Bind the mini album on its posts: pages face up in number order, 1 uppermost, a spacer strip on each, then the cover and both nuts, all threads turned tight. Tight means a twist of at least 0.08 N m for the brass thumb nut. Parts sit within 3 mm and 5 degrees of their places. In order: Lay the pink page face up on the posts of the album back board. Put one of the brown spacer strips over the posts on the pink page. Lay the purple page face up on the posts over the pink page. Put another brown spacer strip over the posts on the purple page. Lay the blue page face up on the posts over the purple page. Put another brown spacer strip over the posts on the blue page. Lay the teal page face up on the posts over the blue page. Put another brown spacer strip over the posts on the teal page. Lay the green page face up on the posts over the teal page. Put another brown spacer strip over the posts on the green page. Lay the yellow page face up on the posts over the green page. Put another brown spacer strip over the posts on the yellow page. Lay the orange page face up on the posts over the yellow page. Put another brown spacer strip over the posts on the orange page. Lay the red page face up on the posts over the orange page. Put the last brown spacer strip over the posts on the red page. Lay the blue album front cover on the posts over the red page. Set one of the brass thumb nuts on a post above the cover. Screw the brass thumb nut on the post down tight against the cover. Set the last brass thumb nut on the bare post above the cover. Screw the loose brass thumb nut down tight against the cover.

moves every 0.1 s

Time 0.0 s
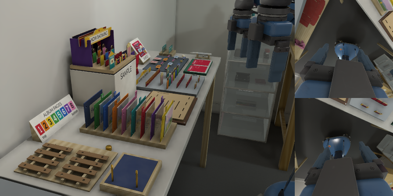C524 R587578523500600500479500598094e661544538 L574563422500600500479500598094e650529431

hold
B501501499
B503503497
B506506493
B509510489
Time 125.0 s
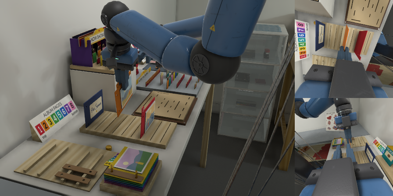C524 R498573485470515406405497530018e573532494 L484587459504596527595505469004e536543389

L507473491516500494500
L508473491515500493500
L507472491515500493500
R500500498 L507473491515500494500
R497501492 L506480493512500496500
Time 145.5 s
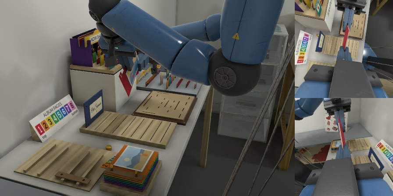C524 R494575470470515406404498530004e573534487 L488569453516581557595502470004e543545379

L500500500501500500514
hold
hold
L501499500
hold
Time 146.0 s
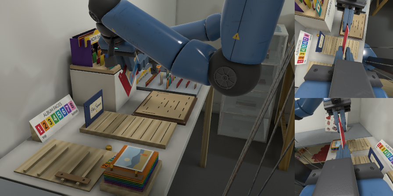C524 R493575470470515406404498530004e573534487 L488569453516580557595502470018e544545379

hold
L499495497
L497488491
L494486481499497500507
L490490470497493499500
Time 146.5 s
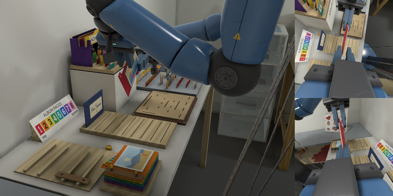C524 R493575471470515406405498530004e573534487 L487565449515581557596502472018e544545378

R502499496499501499500 L487501463495489497500
R504500492497502496500 L486514461494486496500
R507501485495504492500 L486521460493484496500
R511501479493506489500 L486523461493483497500
R513501475491507487500 L486523461492483497500
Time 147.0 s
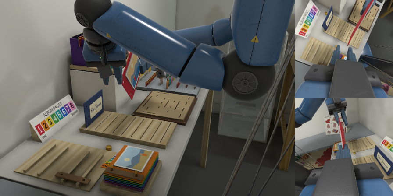C524 R496576464466512407407511535004e580539481 L479572428506586551600494499025e549546375

R514501473490507486500 L486523460492483496500
R513501474490507486500 L487522463493483496500
R513502474490507486500 L489520467493483497500
R513502474490507486500 L492517471492484497500
R513502474490507486500 L494514475492484496500
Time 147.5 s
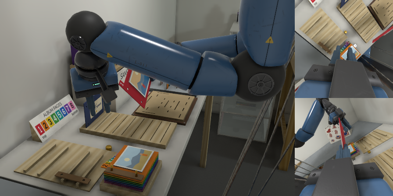C524 R504577450456506410420543542004e597545470 L473584408498592539594489532025e552546374

R513502475490507486500 L496513478493483496500
R513503475490507486500 L498512481493483497500
R513503474490507487500 L500510484493484497500
R512503474490507487500 L501508486493484496500
R511504475490507486500 L503507488493483496500
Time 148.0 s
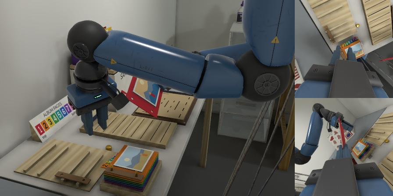C524 R511578435445503416441570541004e614546463 L473590398494596526578488561025e554546374

R510506476490507486500 L504507490493483496500
R509509477491507486500 L504506491493484497500
R507511477491507486500 L505505492493484496500
R503514478490507486500 L505505492493483496500
R500518479490507486500 L505505492493483496500
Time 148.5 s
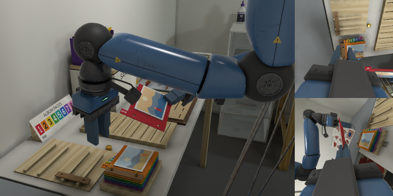C524 R515584422435505424469589532004e624545463 L475593393496599511553493584025e556546373

R495523480491507486500 L505505492493485496500
R490529482491507485500 L504505493494486497500
R486532484491507486500 L504504495495489498500
R485532485492506487500 L502502497497494498500
R489525489494505490500 L501501499499497499500
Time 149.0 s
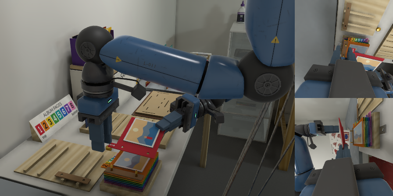C524 R509600412428511432498598518004e615546465 L477596389500600500532500595025e555546373

R494514494497503495500 L500500500
R498505498499501498500
R500501499
hold
hold
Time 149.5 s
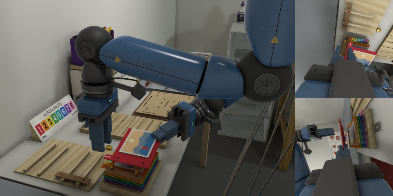C524 R508604410427513433504599515004e611546464 L477596389500600500531500595025e555546373

hold
R495500496 L493505502
R490501492 L485512505
R490502492 L475521508
R494503495 L466528510
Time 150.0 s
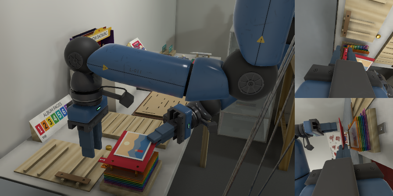C524 R504604407427513433503599515004e607546463 L469603392500600500531500595025e549546374

R497506498 L463530512
R499508499 L466530511
R500508500 L478529507
R501508500 L490526504
L497521501
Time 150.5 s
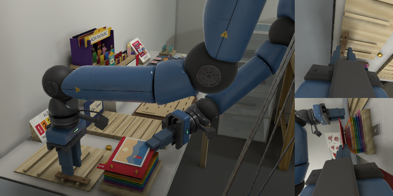C524 R504609407427513433504599515004e603545462 L456619396500600500531500595025e533544378

L499516500
L500513500
L500511500
L500507500
hold
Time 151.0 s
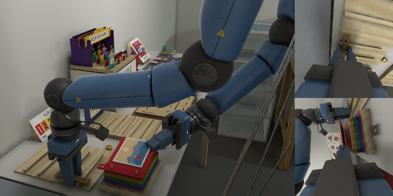C524 R504608407427513433504599515004e603545462 L456625396500600500531500595025e531543379

R500500500 L501500500
hold
hold
hold
R500500500500500500510 L500500500500500500475
R500500500500500500509
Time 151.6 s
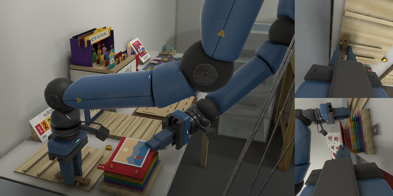C524 R504609407427513433504599515004e602545462 L456625396500600500531500595025e531543379

hold
hold
hold
hold
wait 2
R504499504 L500492500
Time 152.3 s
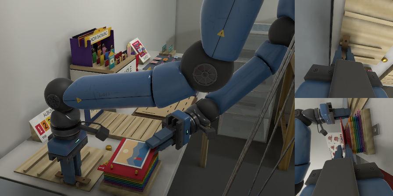C524 R504609407427513433504599515013e602545462 L456625396500600500531500595017e531543379

R509498508 L501484500
R513498511 L505473499
R516497513 L510465498
R514497512 L521469496
R510498508 L532479493
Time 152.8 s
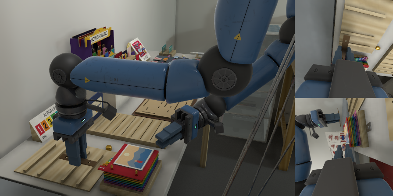C524 R511608413427513433504599515013e611546464 L463610395499600500531500595017e539545377

R505498504 L540490491
L542499491
L540502491
L535502493
L523501496
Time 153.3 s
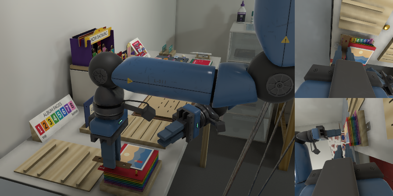C524 R512607414427513433504599515013e613546464 L484609390500600500531500595017e560545372

L511501498
L504501499
hold
hold
hold
hold
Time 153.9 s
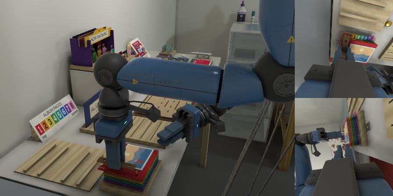C524 R512607414427513433504599515013e613546464 L485609390500600500531500595017e563545371

L506500498
L511500496
L511501496
L507502497
L504505499
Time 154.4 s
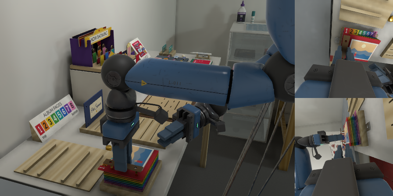C524 R512607414427513433504599515013e613546464 L489609389500600500531500595017e567544370

L501508500
L500507500
L500505500
L500502500
hold
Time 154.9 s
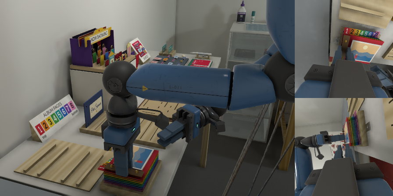C524 R512607414427513433504599515013e613546464 L490613389500600500531500595017e567544370

hold
L500500500500500500510
L500500500500500500509
hold
hold
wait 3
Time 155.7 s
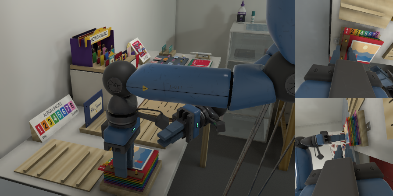C524 R512607414427513433504599515013e613546464 L490613389500600500531500595026e567544370

hold
R502492502501499503505 L500490500500502500500
R504483505503497506500 L499480503500505500500
R507472508506495509500 L495478514500511500500
R509463509508494512500 L490481525500516500500
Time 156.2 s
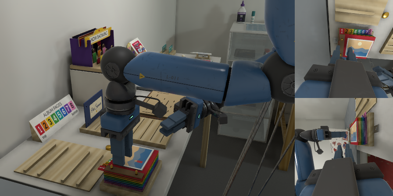C524 R514598417429510430492597522015e618545465 L488605393500600500543500590026e566544370

R509462512509493513500 L488485531500518500500
R506466515509493514500 L487489533500518500500
R502472518509493514500 L486491534500518500500
R499478521509493514500 L486492533500519500490
R497482524509493514500 L487491533501519500500
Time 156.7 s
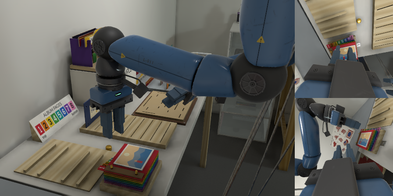C524 R516582427437505422463586535018e625545462 L480599411500600500572501569026e553546373

R495486526509493514500 L487491533501518500500
R493490528509493514500 L487491534500518500500
R491492529509493514500 L487491534500518500500
R490494531509493514500 L487492534500518500500
R490495531509493513500 L487493534500518500500
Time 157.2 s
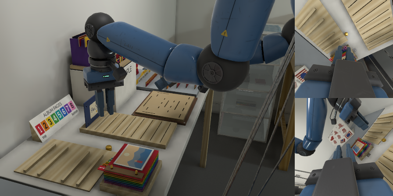C524 R511577443447504415437565542018e612546463 L473595430500600500592500540016e539545382

R490496531509493513500 L487494535500518500500
R490496532509493514500 L486494535501518500500
R490496532509494514500 L486495535501518500500
R490496531509494514500 L486496536500519500500
R490496531509493513500 L486498536500519500500
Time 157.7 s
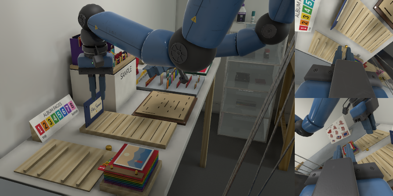C524 R506575461457505410417538541018e596544473 L465592450500600500600500505016e526540396

R490496532510493513500 L486499536501518500500
R490497532510493514500 L486499537501518500500
R490497532509493513500 L486500537500518500500
R490497532509493513500 L487506533500516500500
R490497530509493513500 L490513527500513500500
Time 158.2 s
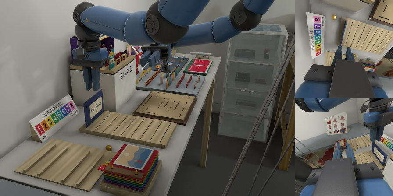C524 R500573479468512406406508533018e579537487 L457594469501600499596499472016e514529411

R492497523507495510500 L494522515501507501500
R495498515505497507500 L498528504501502501500
R498499507 L501526499
L501518499
R501500499501500500500 L501510499
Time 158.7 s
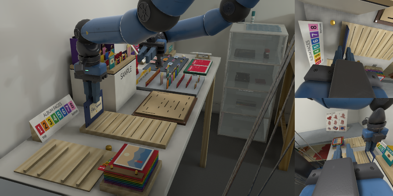C524 R498573485470515406405498530018e572531494 L456607471500600500595500468016e509523417

hold
L500500500500500500500
hold
R500499500 L500499499500500500484
L500499499
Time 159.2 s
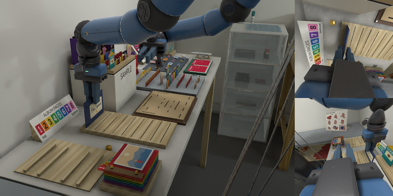C524 R498573485470515406405498530018e573532494 L456607471500600500595500468016e509523417

hold
hold
hold
hold
L500492500
L501483500
